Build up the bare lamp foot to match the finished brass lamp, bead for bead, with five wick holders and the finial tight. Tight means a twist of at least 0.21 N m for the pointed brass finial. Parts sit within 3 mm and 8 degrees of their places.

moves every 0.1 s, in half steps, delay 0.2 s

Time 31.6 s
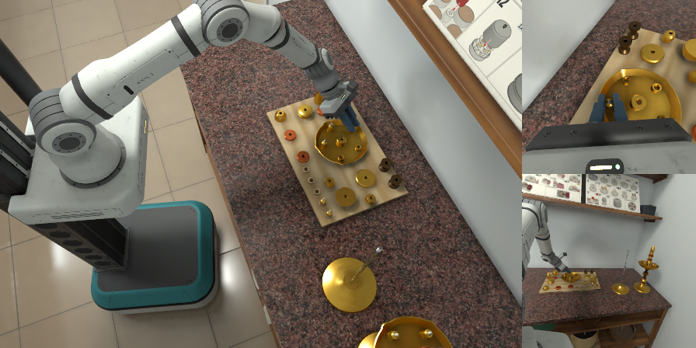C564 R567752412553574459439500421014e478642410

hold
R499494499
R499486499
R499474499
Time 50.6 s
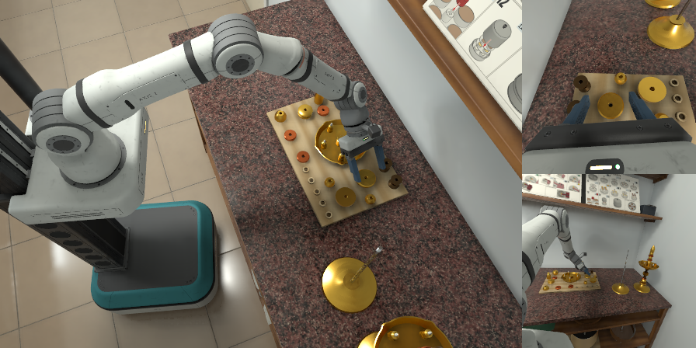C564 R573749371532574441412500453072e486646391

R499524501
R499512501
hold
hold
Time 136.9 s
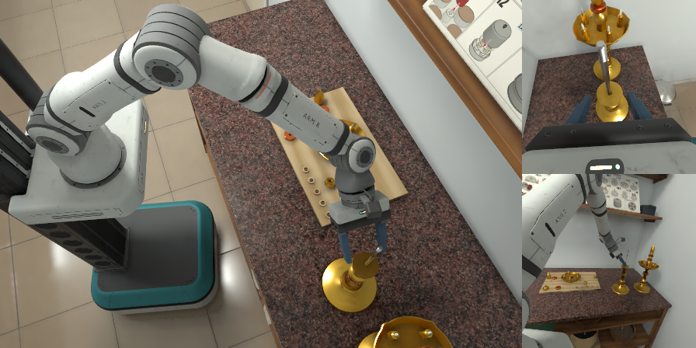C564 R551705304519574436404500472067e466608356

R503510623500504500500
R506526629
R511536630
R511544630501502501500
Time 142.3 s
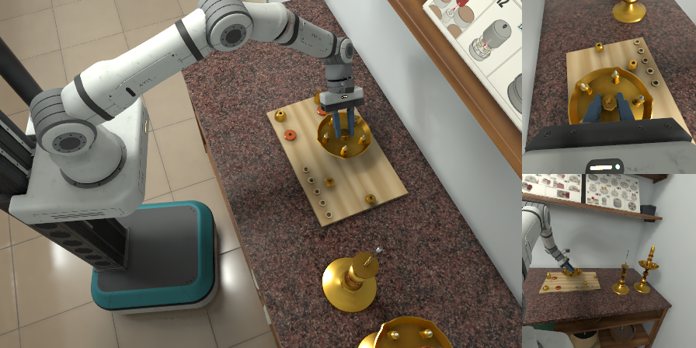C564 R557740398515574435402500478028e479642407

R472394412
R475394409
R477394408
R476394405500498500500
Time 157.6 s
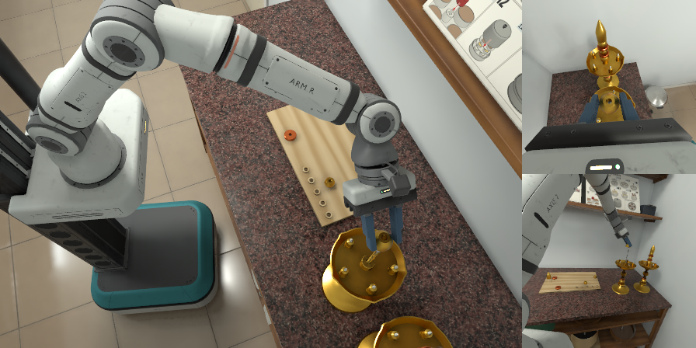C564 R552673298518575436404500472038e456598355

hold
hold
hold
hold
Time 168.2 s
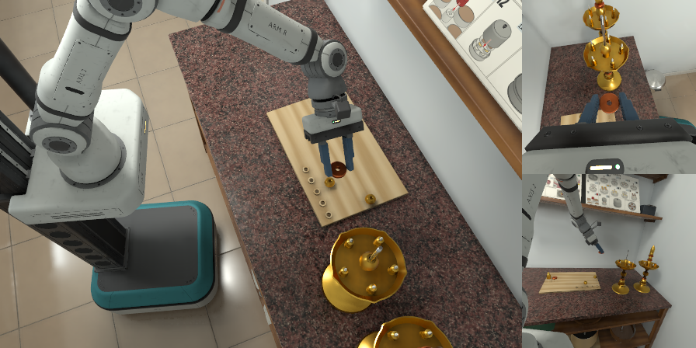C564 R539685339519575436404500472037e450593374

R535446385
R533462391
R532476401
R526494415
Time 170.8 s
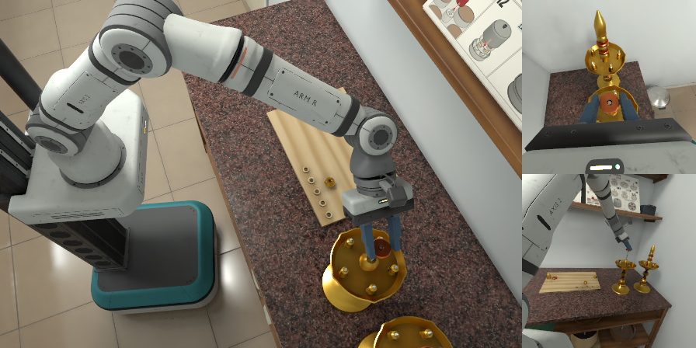C564 R552680297519574436404500472037e458601354

R500570500
R499556501
R499532501
R500516500
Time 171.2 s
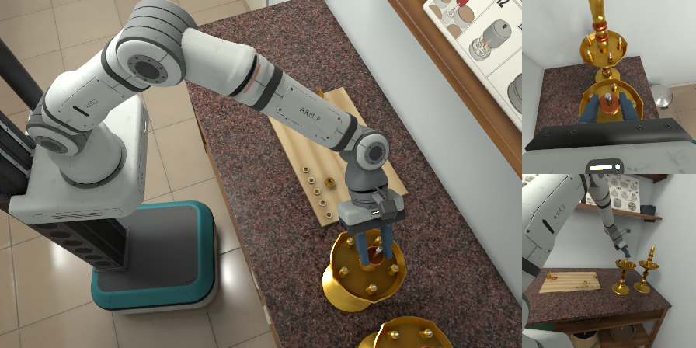C564 R552693297519574435404500472037e462605353

R500504500
hold
hold
R499502499501500501511
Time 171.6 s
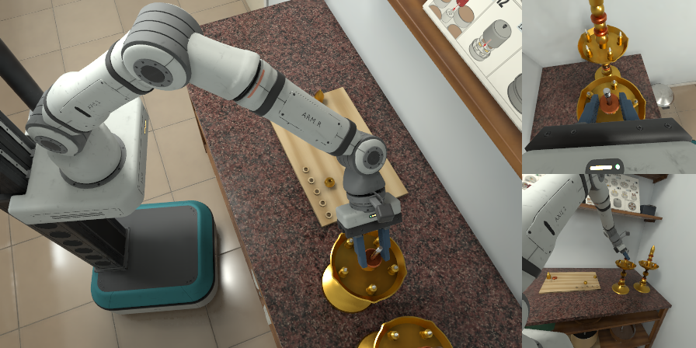C564 R552696297519574435404500472037e464606353

hold
R499502499500500500500
hold
R499496501
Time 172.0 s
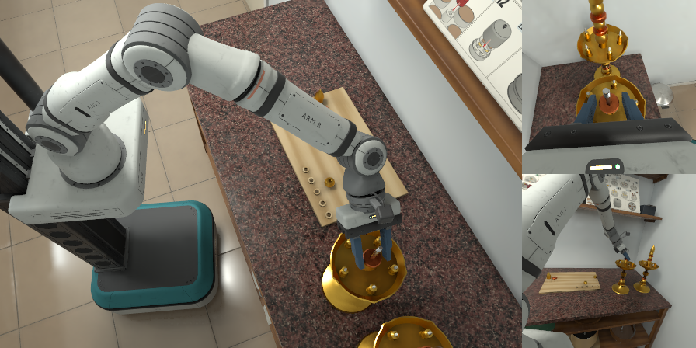C564 R552697297518574436404500472048e464607353

R499492507
R496484513
R493472526
R489462539
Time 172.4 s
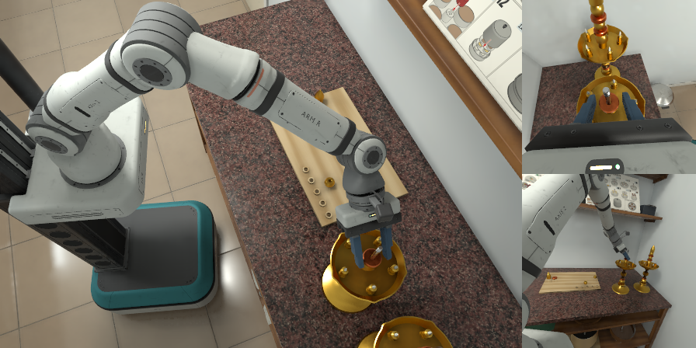C564 R552696298519574436404500472048e463606353

R485464557
R484474573500500500496
R485496587
R485522595
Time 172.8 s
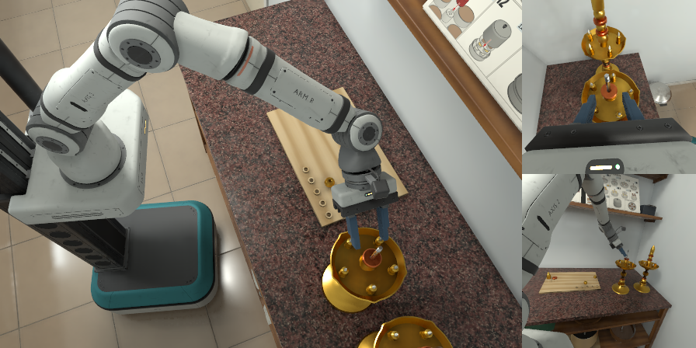C564 R550689307519574436404500472048e460602357

R488546598
R491560598
R492572594
R494578589
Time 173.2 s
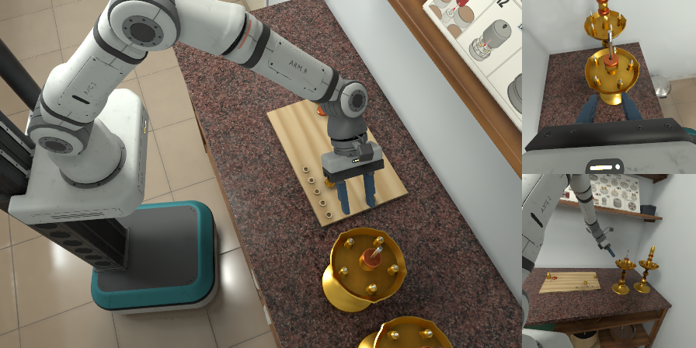C564 R547695326519574436404500472044e458600366

R496582584
R498584582
R497588579
R499590578
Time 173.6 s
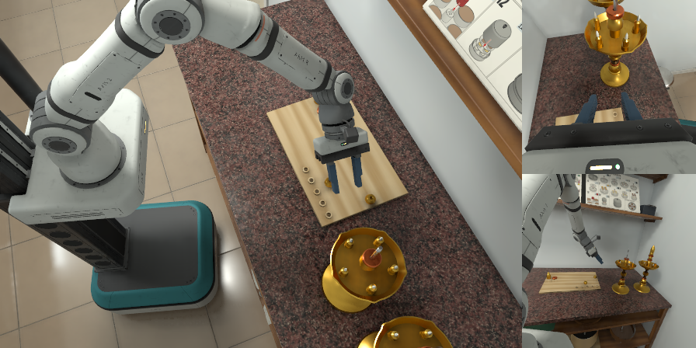C564 R546711344519574435404500472044e464606375

R499590572
R498588567
R498584555
R499576543
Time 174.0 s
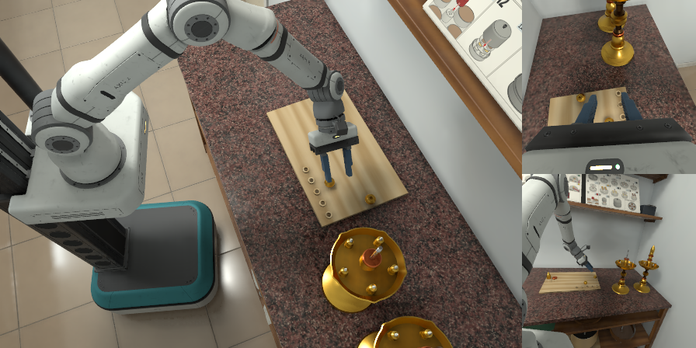C564 R546729360519574435404500472044e472617385

R500562527
R499546516
R499530507
R499516501
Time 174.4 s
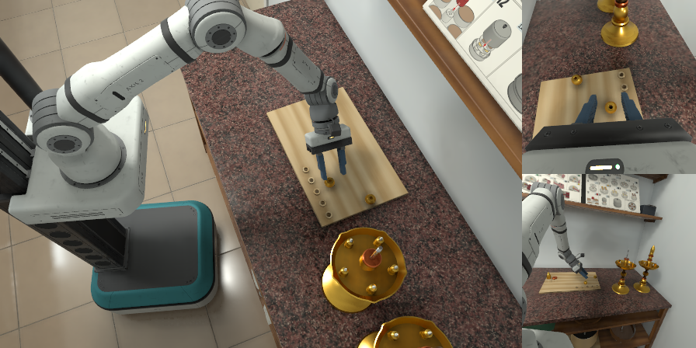C564 R546743368519574436404500472044e478628391

hold
hold
R500500500
hold
hold
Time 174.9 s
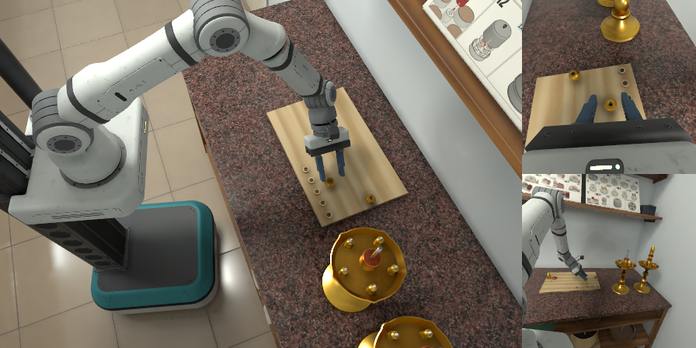C564 R546747368519574436404500472044e479631392

R499504499
R499512499
R499524499
R500532500
R499536499
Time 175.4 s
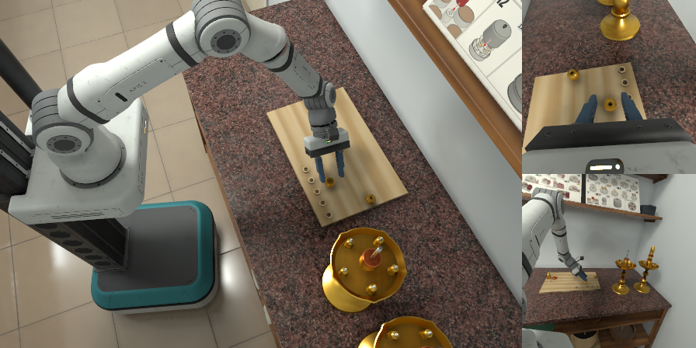C564 R546749368519574436404500472044e480632392

R499534499
R500524497
R500514500
R500504500
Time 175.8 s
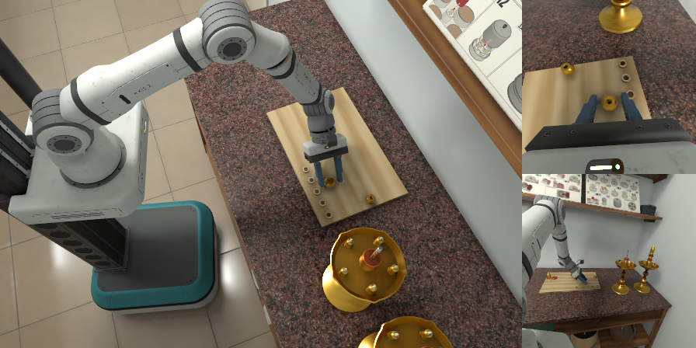C564 R546756368519574436404500472044e482637393

hold
R500500500500500500474
R500500500
hold
hold
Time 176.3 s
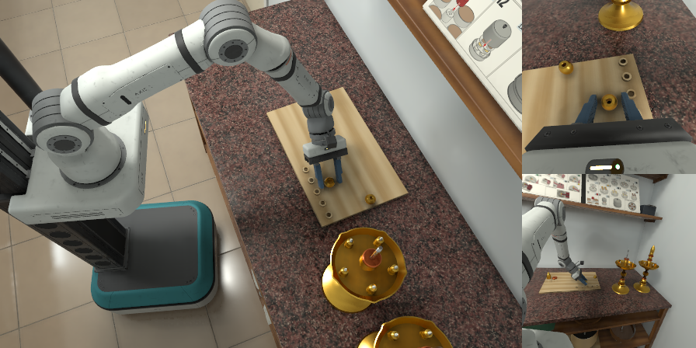C564 R546757368519574436404500472044e482638393

hold
hold
hold
hold
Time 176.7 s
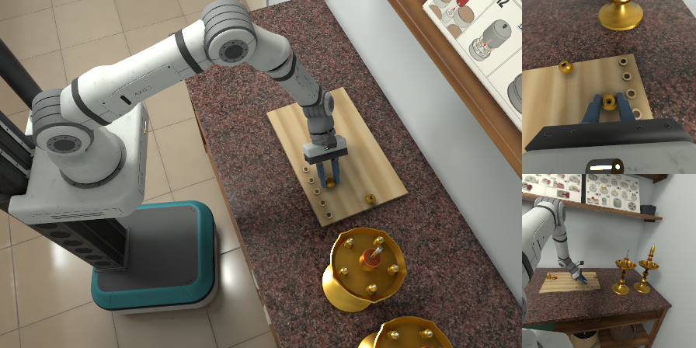C564 R546757368519574436404500472029e482638393

R500490500
R500480500
R499464499
R498450496
R501430487
R503414476
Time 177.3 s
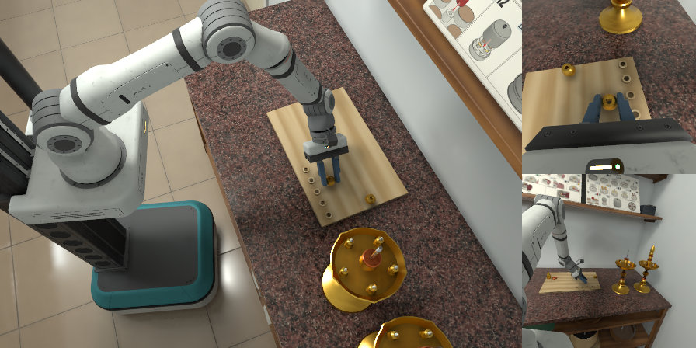C564 R546753368519574436404500472029e481635392

R504400457
R505394442
R507390430
R507388425
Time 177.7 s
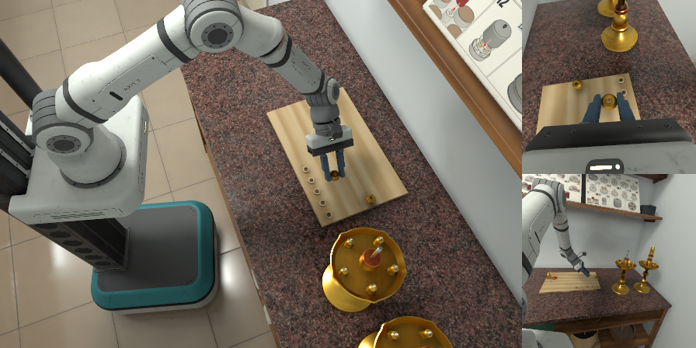C564 R546737363519574436404500472029e476623388

R508388423
R508390420
R510392419
R508392418
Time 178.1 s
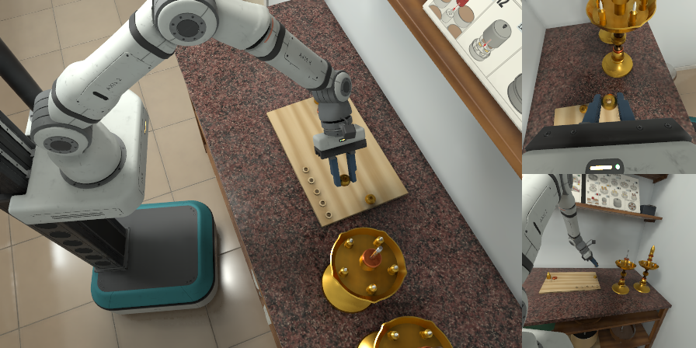C564 R548714348519574436404500472029e468610378

R507394413
R508400409
R509408408
R509418408
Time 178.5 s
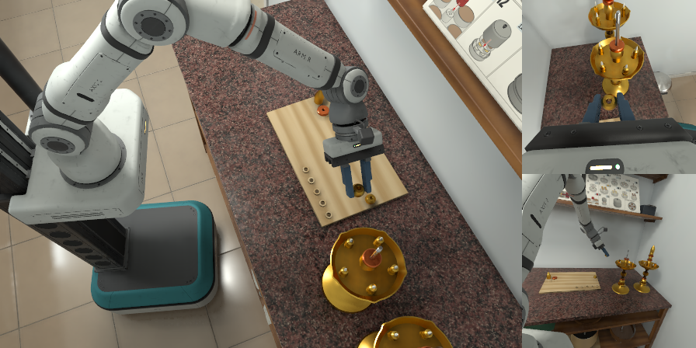C564 R549692331519574436404500472029e459600369

R508434409
R507452413
R507474425
R505492439
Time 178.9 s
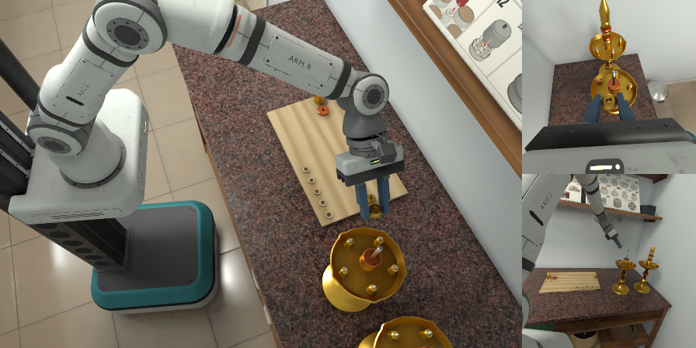C564 R551675312519574436404500472029e455597361

R504504457
R502510472
R502510486
R500508494
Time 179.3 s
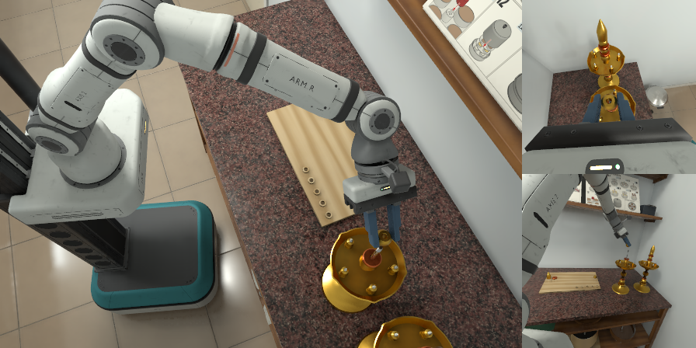C564 R552673299519574436404500472029e456599355

R500504500
hold
hold
R499502501
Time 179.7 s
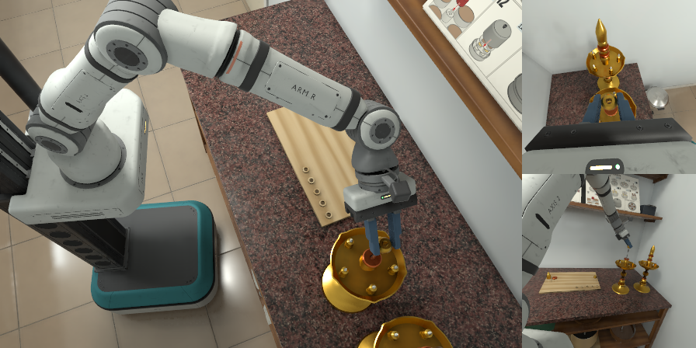C564 R552675297519574436404500472029e457599354

R499506501
R499510501
R500512500
R500510500
R500508500
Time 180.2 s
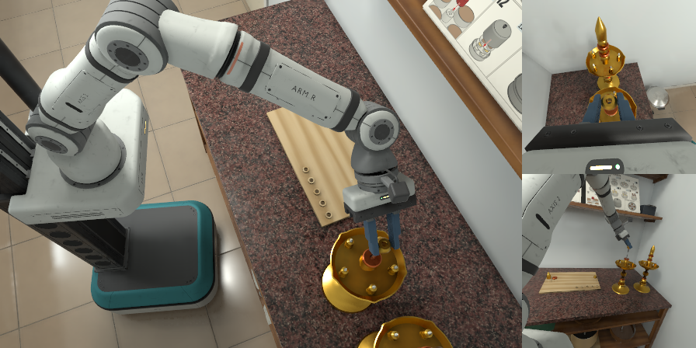C564 R552676297519574436404500472029e457600354

hold
R499502501
hold
hold
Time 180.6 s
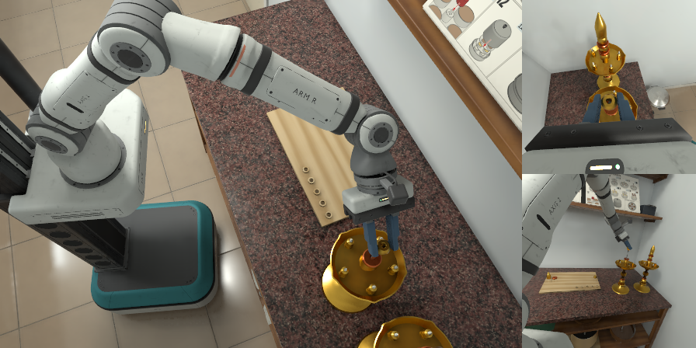C564 R552678297519574436404500472029e458600354

R500510500
R500524500
R500546500
R500560500
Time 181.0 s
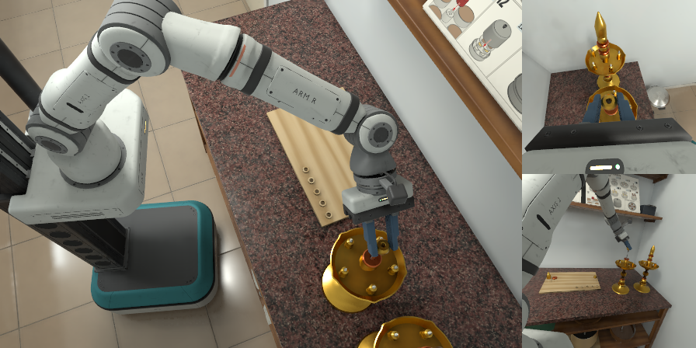C564 R552678297519574436404500472029e458600354

R499560501
R499548501
R500528500
R499514499
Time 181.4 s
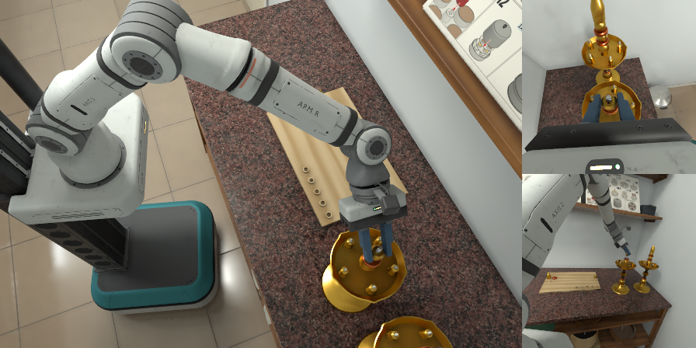C564 R552689297519574436404500472029e461604354

hold
hold
R499498501
hold
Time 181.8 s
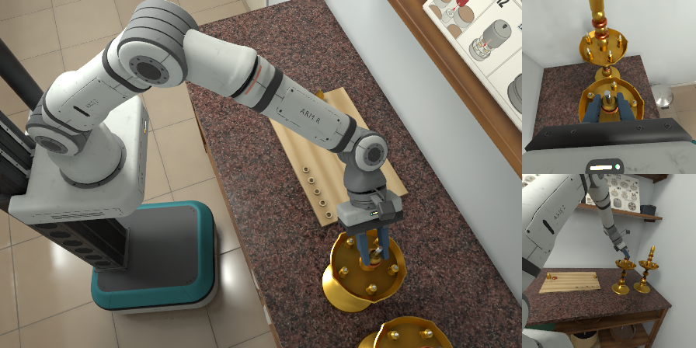C564 R552694297519574436404500472029e463605353

hold
hold
R500500500500500500512
hold
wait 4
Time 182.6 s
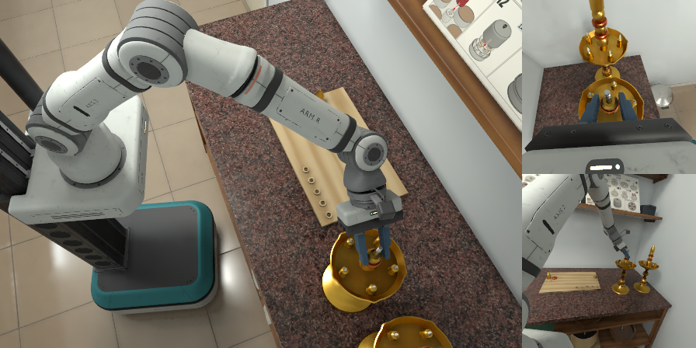C564 R552694297519574436404500472039e463605353

R499496501
R498490509
R494478519
R491466530
R489458547
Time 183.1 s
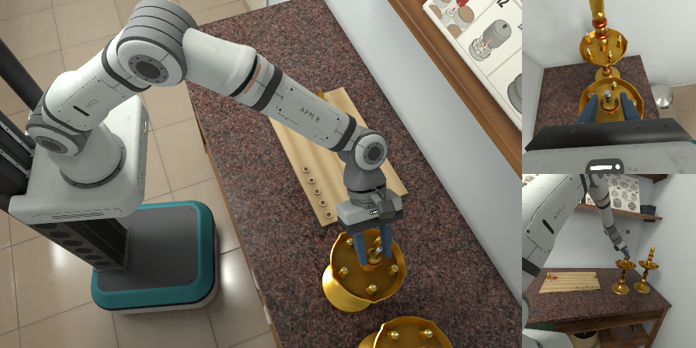C564 R552693298519574436404500472041e462605354

R487460567
R485470590500500500512
R486486610
R488504622
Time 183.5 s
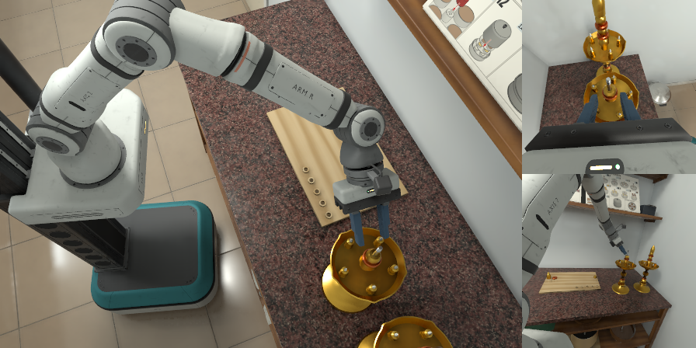C564 R550685307519574436404500472041e458600359

R491522631
R494536633
R495546632
R497552630
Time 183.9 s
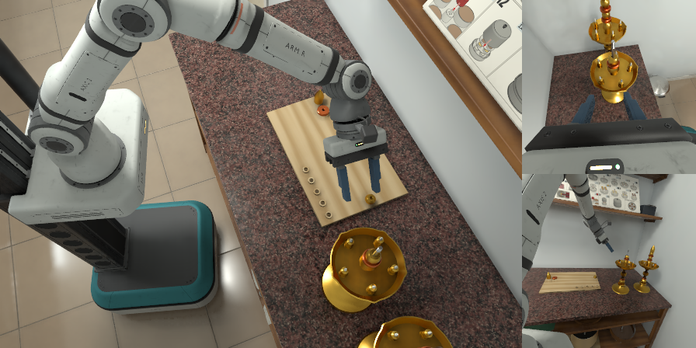C564 R547686331519574436404500472053e455597369

R498556629
R498558629
R498562626
R499566625
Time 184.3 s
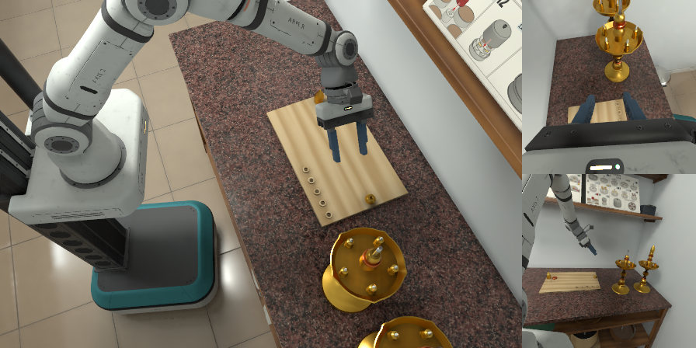C564 R547696358519574436404500472053e460602382

R501568623
R501570623
R499572622
R499574619
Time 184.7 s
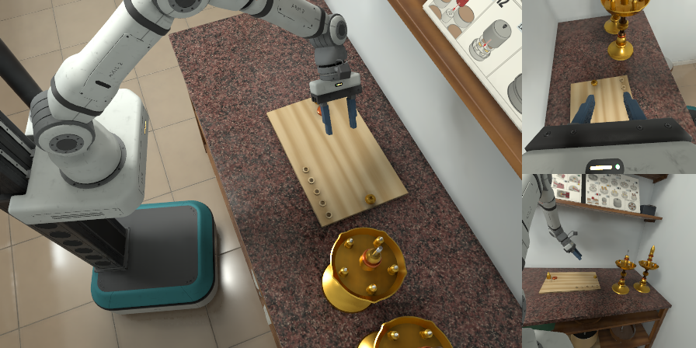C564 R547709384519574436404500472053e465612396

R500576615
R500576609500500500500
R501574602
R500570585
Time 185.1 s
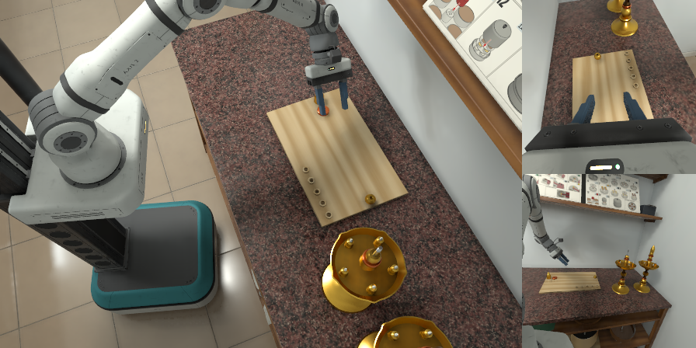C564 R547724409519574436404500472053e469627411

R500566568
R499558545
R500546527
R499532513
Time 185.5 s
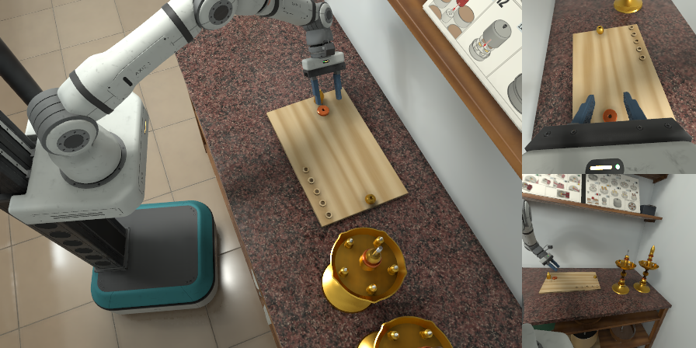C564 R547739427518574435404500472053e471645423

R500520506
hold
R500502500
hold
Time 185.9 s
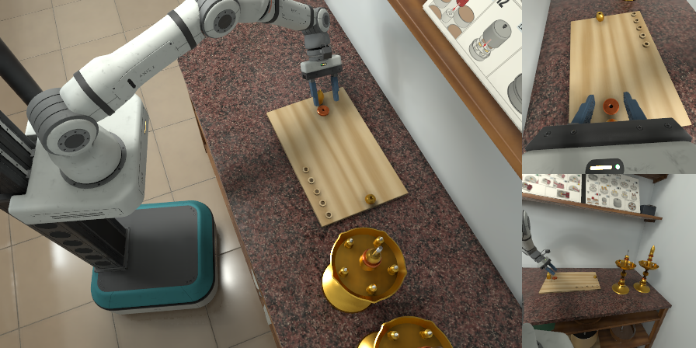C564 R547746431519574436404500472053e472652425

R499500499
hold
R500502500
R500508500
R499520499
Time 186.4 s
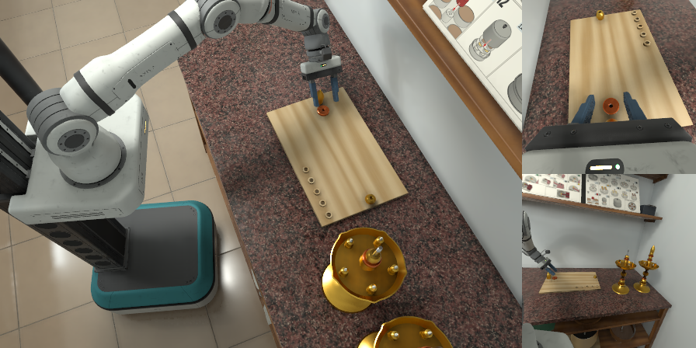C564 R547747431519574436404500472053e472652425

R499530499
R499536499
R499538499
R499530499
